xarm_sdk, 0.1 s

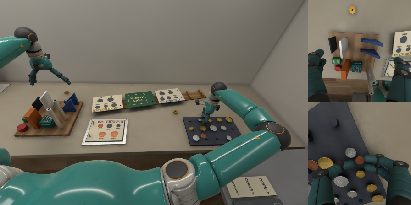R 491 -503 18, 1 -1 -100, 93 -38 1, 19, tips 0 -18 130, 12 17 130, -12 17 130. L 608 351 189, 0 0 -100, 0 -100 0, 126, tips 0 88 137, 12 -87 138, -12 -87 138. Base. Camera -30 -130 651, 72 -8 -68, -6 -100 6
right.set_servo_cartesian([491.1, -502.5, 18.0, 179.1, 0.1, 67.7])
right.set_gripper_position(126)
right.move_thumb(0.0, -18.4, 129.6)
right.move_index(11.5, 17.5, 130.3)
right.move_middle(-11.5, 17.4, 130.2)
left.set_servo_cartesian([608.1, 350.8, 189.2, -179.9, 0.3, 0.0])
left.set_gripper_position(850)
left.move_thumb(0.0, 88.5, 137.4)
left.move_index(11.5, -86.8, 138.4)
left.move_middle(-11.5, -86.8, 138.3)
base.move(0.0, 0.0, 0.0)

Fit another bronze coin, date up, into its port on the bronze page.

right.set_servo_cartesian([491.2, -502.3, 15.4, 179.1, 0.1, 67.7])
right.set_gripper_position(129)
right.move_thumb(0.0, -18.4, 129.4)
right.move_index(11.5, 17.4, 130.5)
right.move_middle(-11.5, 17.0, 130.4)
left.set_servo_cartesian([608.0, 350.9, 189.2, -179.9, 0.2, 0.1])
left.move_thumb(0.0, 88.5, 136.7)
left.move_index(11.5, -87.6, 137.8)
left.move_middle(-11.5, -87.0, 138.9)
base.move(0.1, -0.1, 0.0)
